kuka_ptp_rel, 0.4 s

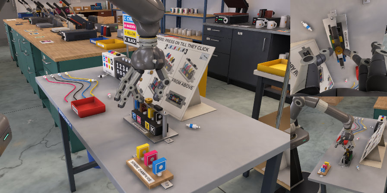R joints -6 31 27 91 -36 72 -173, 585 255 1001, 0 0 -100, -98 -17 0, 31, tips 0 -28 176, 30 105 172, 0 26 178, -30 104 171. Torso joints 734. Camera 463 -561 1332, 12 92 -37, 99 -14 -2

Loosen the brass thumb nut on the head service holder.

PTP_REL {A1 -2.17, A2 -0.59, A3 -3.00, A4 -0.20, A5 1.87, A6 -0.03, A7 14.70}
GRIP(31.8)
SET_index({index_x 0.0, index_y 10.8, index_z -9.1})
SET_ring({ring_x 0.0, ring_y 11.9, ring_z -8.9})
